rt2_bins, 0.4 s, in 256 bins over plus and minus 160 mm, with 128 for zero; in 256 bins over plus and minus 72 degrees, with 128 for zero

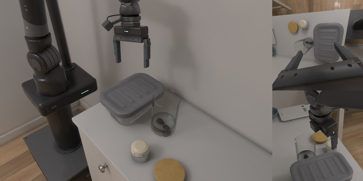R 513 153 271, 22 -17 -96, -95 -25 -18, 110. Camera 993 -262 664, -57 52 -64, 67 74 0

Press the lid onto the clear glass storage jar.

0 187 104 110 123 127 156 0
